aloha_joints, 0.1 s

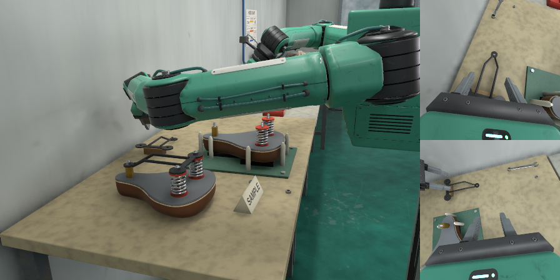R joints 97 63 -93 138 -122 80 77, 514 -245 191, 61 1 -79, 2 -100 0, 46. L joints 81 17 -88 67 -73 52 -39, 736 -56 89, 12 -65 -75, -98 -19 1, 72. Torso joints 590. Base. Camera 118 969 414, 37 -88 -31, -93 -38 -3
[1.419, 0.302, -1.529, 1.172, -1.275, 0.902, -0.675, 0.65, 1.697, 1.104, -1.615, 2.415, -2.128, 1.404, 1.345, 0.42, 0.590, 0.000, 0.000, 0.000]

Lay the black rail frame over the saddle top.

[1.377, 0.259, -1.491, 1.074, -1.221, 0.968, -0.860, 0.65, 1.697, 1.104, -1.615, 2.415, -2.128, 1.404, 1.345, 0.42, 0.590, 0.000, 0.000, 0.000]
